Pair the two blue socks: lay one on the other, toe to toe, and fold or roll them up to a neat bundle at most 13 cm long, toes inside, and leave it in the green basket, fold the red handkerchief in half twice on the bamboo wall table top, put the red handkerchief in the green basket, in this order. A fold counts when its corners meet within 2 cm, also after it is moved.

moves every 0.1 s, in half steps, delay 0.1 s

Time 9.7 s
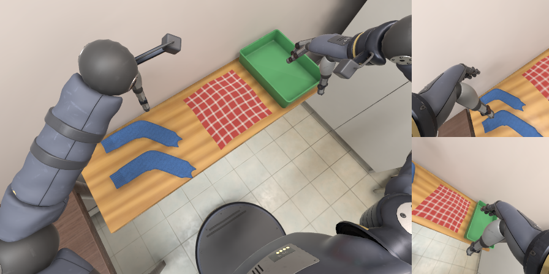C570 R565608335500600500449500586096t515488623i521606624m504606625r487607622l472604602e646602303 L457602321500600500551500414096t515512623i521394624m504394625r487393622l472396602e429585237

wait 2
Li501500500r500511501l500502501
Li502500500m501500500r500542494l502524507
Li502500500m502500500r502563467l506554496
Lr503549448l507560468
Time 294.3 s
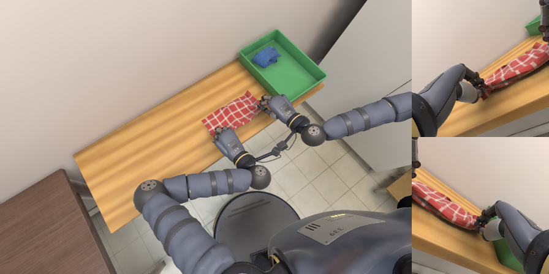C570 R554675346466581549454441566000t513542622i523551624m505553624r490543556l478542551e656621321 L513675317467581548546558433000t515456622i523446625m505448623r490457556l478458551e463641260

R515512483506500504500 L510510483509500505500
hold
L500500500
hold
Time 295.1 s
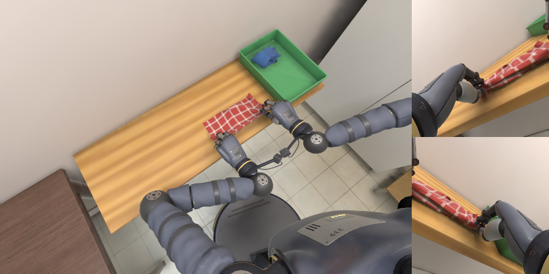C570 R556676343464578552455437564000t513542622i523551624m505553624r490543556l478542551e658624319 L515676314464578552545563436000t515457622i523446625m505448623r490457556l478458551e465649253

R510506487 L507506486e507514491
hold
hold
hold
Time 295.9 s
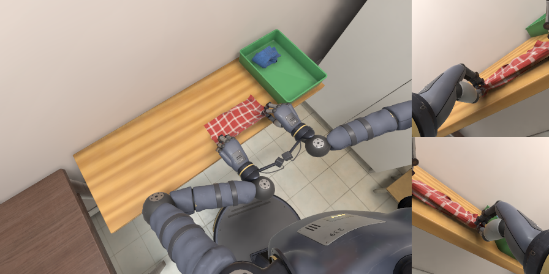C570 R558677341463577553456436563000t513542623i524551624m506553624r490543556l478542551e659625318 L516677311463577553544564437000t515456622i524446625m506448623r490457556l478458551e466651252

R501494497t501474502i501524501m500522501r500498508l501498507 L501496497t500528502i500482501m500476502r500503507
R508488488495500498500t501470502i500520501m500521501r500499507l500499504 L508488488495500498500t499530503i500477501m500479502r500502507l501502506e507516486
R514480481491500493500t500481501i500515500m500514500 L516480481491500493500t500519501m500486500e516532470
R511468485487498490500t500493500m500506500r500500502l500500502 L515468479488502492500t500507500l500500502e518534469
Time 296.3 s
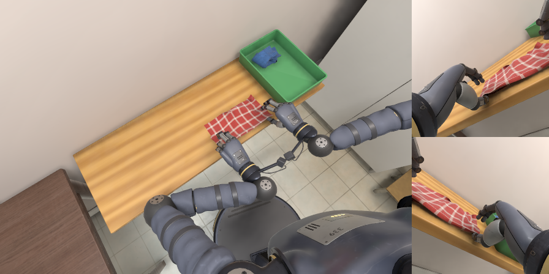C570 R559674339464579551455438564043t515517624i524574625m506575625r490540564l478540556e660624318 L517674310465579551545562435043t515482625i524425626m506425625r490460564l479461558e467653250

R504462494487496488500 L509462485485504491500r500500502l500500501e517528472
R494468507482486483500i500501500 L500468496478512489500r500500501l500500501e504520468
R487478520478478479500l500500501 L492478507473522487500e483500474
R480482530478474477500 L488482513471526488500
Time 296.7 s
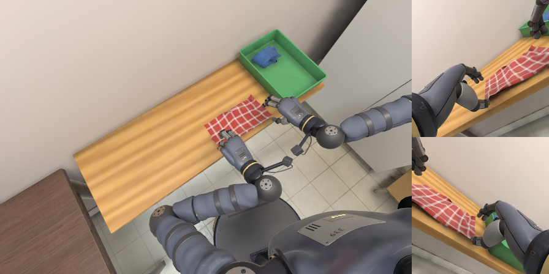C570 R560668338470587538444452567051t515514624i524580625m506579625r490540566l478540558e663614319 L519668307474588541544548424050t515486625i524421626m506420625r490460566l479461559e470660244

R476482536477472475500e478412520 L487480516471528488500
R473480539475472476500l501499501e463402521 L486480519471528486500e474472495
R474480537476474477500e451400518 L486482519471526486500e458458508
R479484528482480482500 L490486513476522488500e458454515
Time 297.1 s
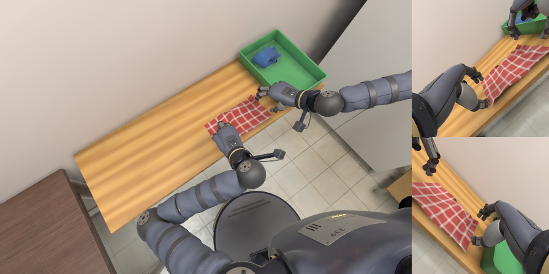C570 R555664346482597517424475560051t515514624i524580625m506579625r490540566l479539559e658596323 L517664310490597523530525408051t515486625i524421626m506420625r490460566l478461559e463654242

R485486521487486488500 L493486509484516492500e475468508
R494492511493492494500 L499494503491508495500e490488502
L500498500
hold
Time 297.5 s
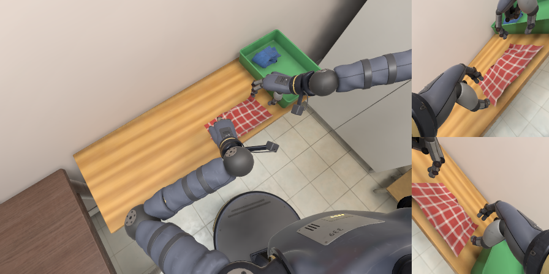C570 R552662349488599508417486554051t515514624i524580625m506579625r490540566l479539560e650581325 L516662312497599514522514403051t515486625i524421626m506420625r490460566l478461559e457647244

hold
hold
hold
R494502502498490496500t500499500i500501500m500501500e490492502 L503502501498512501500t500501500i500499500m500499500
R489504505498478494500e482484503 L506502504496524502500
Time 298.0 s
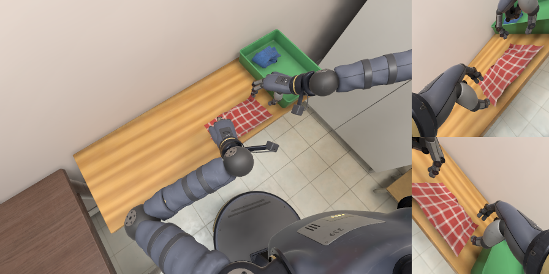C570 R552662349488599508417486554051t515514624i524580625m506579625r490540566l479539560e650581325 L516662312497599514522514403051t515486625i524421626m506420625r490460566l478461559e457647244

R487504505498472494500e473476502 L505502507496530500500
R486504503498470494500e464468502 L505504507494532500500
R486500508500470496500e467476503 L507502506494532502500
R486500508500472496500e485508506 L507502506496530502500
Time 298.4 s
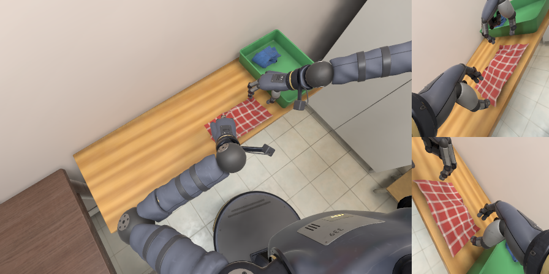C570 R550663350491600504408490537052t515513624i524580625m506580625r490540566l479539560e644576326 L517663313499599510501510401052t515487625i524420626m506420625r490460566l478461559e453644242

R487502505500472496500e506546510 L507502506496530500500
R489504505498470496500e513568512 L507502508494532500500
R488504507498464494500 L510504509494536500500
R483506507499458492500 L510504509494542500500
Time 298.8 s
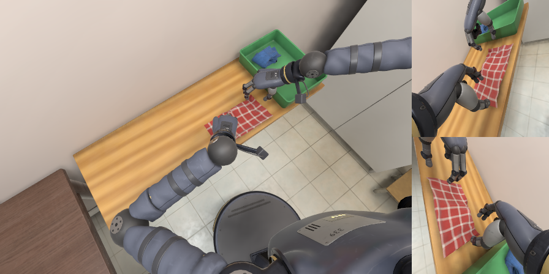C570 R547663351494600502402494516052t515513624i524580625m506580625r490540566l479539560e643584328 L519663314500600506477506403052t515487625i524420626m506420625r490460566l478461559e450640241

R481504506500458494500 L509504507494544500500
R478506498500458494500 L513508510494544500500
R468512489500456496500 L530514520494544500500
R452520478499456498500e435530509 L544518529498544501500
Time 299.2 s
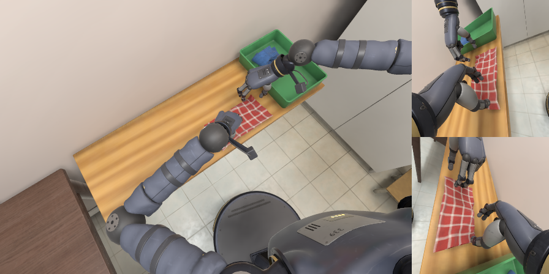C570 R543665352499600500401499485052t515513624i524580625m506580625r490540566l479539560e637595330 L521665316500600501447501415052t515487625i524420626m506420625r490460566l478461559e450636244

R442526469500458500500 L554524536500542500500
R442526463502460499500 L556524538500538500500
R452520468502468499500 L550520532500532500500
R467514477500478500500 L534514521502524499500
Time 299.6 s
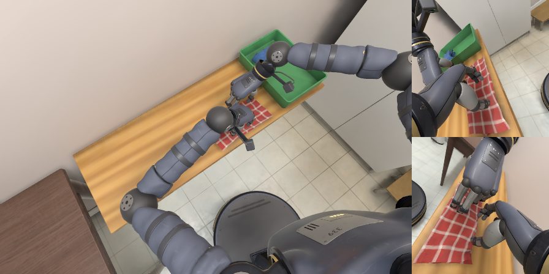C570 R531670346500600500411500454052t515513624i524580625m506580625r490540566l479539560e622603331 L532670323500600500423500436052t515487625i524420626m506420625r490460566l478461559e457639256

R485508489500488500500 L516506508502512499500
hold
L500500500
hold
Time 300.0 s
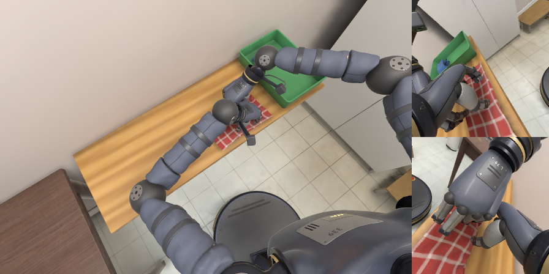C570 R527672343500600500417500444052t515513624i524580625m506580625r490540566l479539560e616605331 L537672326500600500416500445052t515487625i524420626m506420625r490460566l478461559e461639260

R500504500 L500504500
R500516500 L500518500
R500528500 L500528500
R498528501e492510497 L501528502
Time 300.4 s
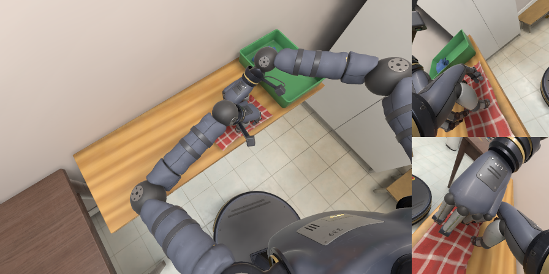C570 R527674343500600500417500445052t515513624i524580625m506580625r490540566l479539560e616606331 L537674326500600500417500445052t515487625i524420626m506420625r490460566l478461559e461640259

R500524500 L501524502
R500520500 L500522500
R500520500 L501520497
hold
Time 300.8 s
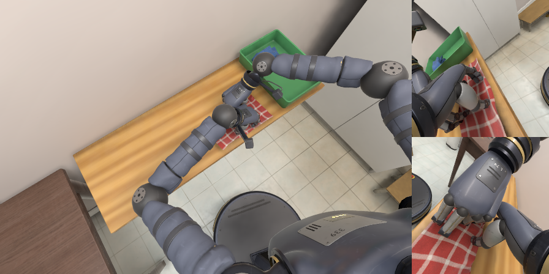C570 R527679343500600500417500445053t515513624i524580625m506580625r490540566l479539560e614609330 L537679326500600501417501445052t515487625i524420625m506420625r490460566l478461559e462641258

Rt500501500 Lt500499500
R501508502t500501500 L498508501
Rm500501501
Rt500507500i500494500m500495500 Lt501494500i500506500m500506500
Rt500512500i500488500m500489500 Lt500488500i500512500m500512500
Rt500512500i500488500m500488500 Li500512500m500512500
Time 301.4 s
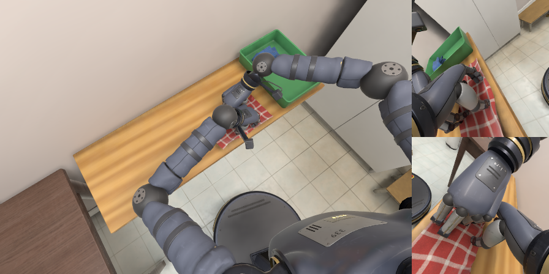C570 R526679343500600500417500445051t515513624i524579625m506579625r490540566l479539560e614609330 L537679326500600501417501445051t515487624i523421625m506421625r490460566l478461559e462642258

Rt500511500i500488500m500489500 Lt500488500i500513500m500512500
Rt500511500i500489500m500488500 Lt501489500i500513500m500512500
Rt500511500i500495500m500495500 Lt501489500i500506500m500505500
Rt500511500i499495500m500495500 Lt501495500i500506500m500504500
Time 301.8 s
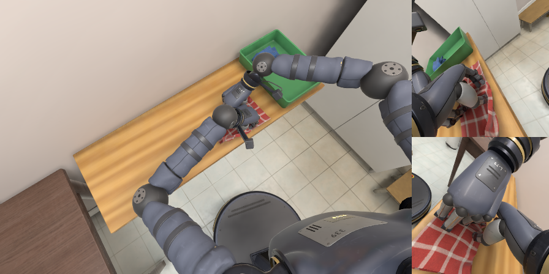C570 R527679343500600500417500445024t515525625i524564625m506564625r490540566l479539560e614609330 L537679326500600501417501445022t514474625i524436626m506437625r490460566l478461559e462642258

Rt501509498i499495499m500496499l500500499 Lt500494499i500504499m500502500
Rt502522492i498487496m499488495r500500497l500500498 Lt501490497i499507498m500505498
Rt503530487i497483494m499484493l500500497 Lt502479493i498512496m500510496r500500497l501500498
Rt502522490i498488496m499488495r500500497 Lt503475490i498513495m499511495
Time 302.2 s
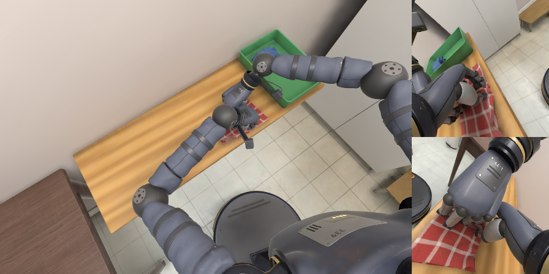C570 R527679343500600500417501445004t516537623i523556624m506556624r490540565l479539559e614609330 L537679327501600501417501445010t515466624i524441625m506442625r490460566l478461559e462642258

Rt501518492i498491497m500490496r500500497l501501497 Lt503483493i499509497m499507497r500500497l501499497
Rt501516493m500491496r500500497 Lt502487495i499507498m499506498r500500497
Rt501512496i499493498m500493498r500500497l501501498 Lt502490496i499505498m500505498r500500497l501500498
Rt500508498i500495499m500495499r500500497l500500498 Lt501493498i499504499m500504499r500500497l500500498
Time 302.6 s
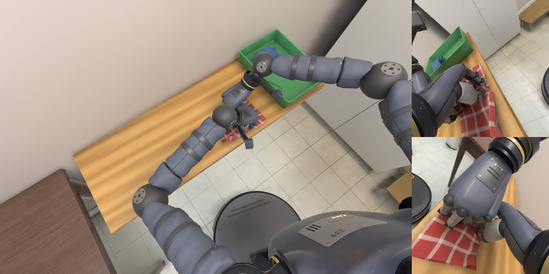C570 R526679343500600500417500445002t516538623i523554624m506555624r490540561l479540555e614610330 L537679327500600501417501445000t515460622i524445624m505445624r490460562l479460556e462642258

Rt500506498i500496499m500496499l500500498 Lt501495499i499503499m500503499r500500497l500500498
Rt500508498m500496499r499501498l500500498 Ll500500498
Ri499496499l500501498 Lr500499497l500499498
Ll500499498
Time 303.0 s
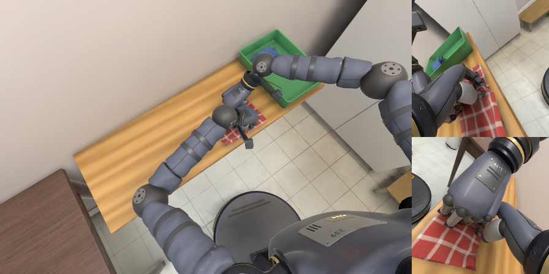C570 R526679343500600500417500445002t517537623i523554625m506554625r490540558l479540553e614610330 L537679326500600501417501445000t515461623i523445624m506445624r490460559l479460554e462642258

Rr500501499l500501499
Rt500515494i499492497m499492496r500502499l500501500 Lt502487495i499507498m500506497r499498500l500499499
Rt502524490i498488495m499488494 Lt503479491i498511496m500510495
Rt502525489 Lt504477489i498512495m500511494r500498499
Ri497488495m499487494 Lr500499499
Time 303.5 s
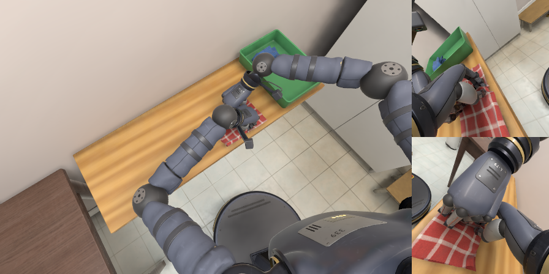C570 R526679343500600500417500445001t517537623i524553625m506554625r490542556l478542551e614610330 L537679327500600501417501445000t515460623i523446625m506445624r490458557l478459551e462642258

Rt502526489 Li497512495m499511495
hold
Ri496487495m499487493r500501499l500500499 Lt503476490i497513495m498512495
R501500502m499486493 L497500499t503476489m498512494
R499480498t502527488i497486494 L495478498
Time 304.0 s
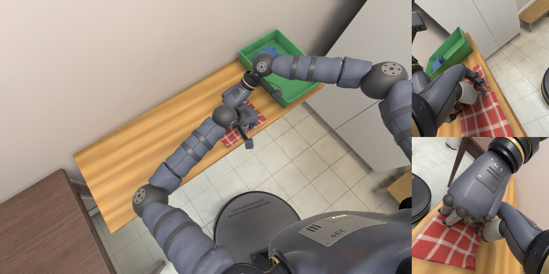C570 R526679343500600500417500445001t517537624i524553625m507553625r490543556l478542551e614609330 L537679326500600501417501445000t515460623i523446625m507446624r490457556l478458551e462642258

R494458496 L493456494t503475489i497514495m498512494
R490442491 L492442490
R486436486t501528488i495486494m496487493e499462503 L488438486m498513494
R480432482500498500500e490454502 L480432482498498501500t503474488i495513494
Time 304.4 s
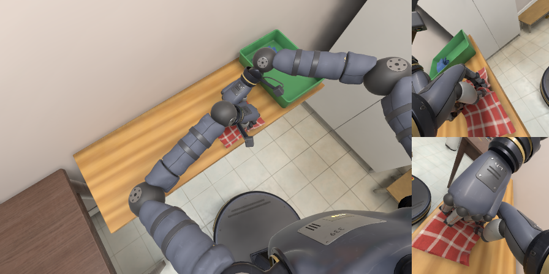C570 R525671342500600500417500445000t517537624i525552625m509552625r490543556l478542551e615605331 L536671325500600500417500445000t515461623i525447625m507446624r490457556l478458551e460639258

R474426478e487454499 L476426479i495513494e489482500
R473424476500498500500e484458498 L476424477500498500500t503473488i495514494m498513493e474460495
R471430471m496487493e477460496 L472430473500498500500
R460438465498498501500 L462438466498498501500
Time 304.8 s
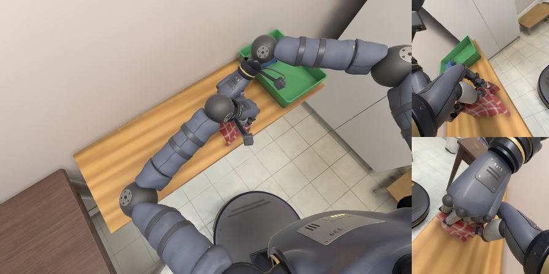C570 R520655338500600500417500444000t517537624i523553626m509552625r490543556l478542550e612596331 L531655321500600500417500444000t515461624i524446626m508447625r490457556l478458551e455632258

R450452458497498503500t502529487 L453452459i497516493
R444468452 L444468452497500503500
R444480452499500503500e459486489 L446478451
R453484459497500503500i496485493e463486489 L455484458497500503500
